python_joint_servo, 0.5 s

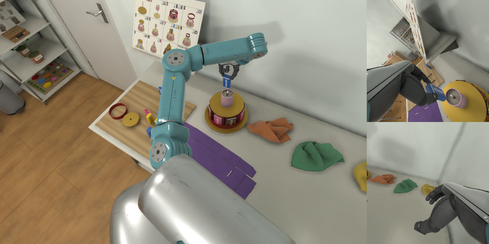R joints 52 43 -30 115 68 -80 38, 482 -147 292, -14 40 -90, 94 33 0, 63, tips 15 8 124, 21 85 125, 4 86 125. L joints 129 70 -124 84 74 -116 132, 395 589 319, 0 0 -100, 61 -79 0, 16, tips 16 -24 124, 15 -66 125, 7 -45 63. Torso joints 339. Base. Camera 75 -26 990, 8 56 -83, 94 -31 -12
right.servo_j([0.900, 0.745, -0.531, 2.015, 1.189, -1.400, 0.672])
right.gripper.move(0.063)
right.move_thumb(0.015, 0.008, 0.124)
right.move_index(0.021, 0.085, 0.125)
right.move_middle(0.004, 0.086, 0.125)
left.servo_j([2.259, 1.229, -2.168, 1.458, 1.295, -2.018, 2.298])
left.gripper.move(0.016)
left.move_thumb(0.016, -0.024, 0.124)
left.move_index(0.015, -0.066, 0.125)
left.move_middle(0.007, -0.045, 0.063)
torso.move(0.339)
base.move(0.000, 0.000, 0.000)

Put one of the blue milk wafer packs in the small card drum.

right.servo_j([0.900, 0.746, -0.531, 2.016, 1.189, -1.400, 0.672])
right.move_middle(0.004, 0.085, 0.125)
left.servo_j([2.103, 1.113, -2.169, 1.207, 1.314, -1.853, 2.213])
left.gripper.move(0.001)
left.move_thumb(0.017, -0.035, 0.122)
left.move_index(0.016, -0.056, 0.123)
base.move(0.000, 0.000, -0.001)
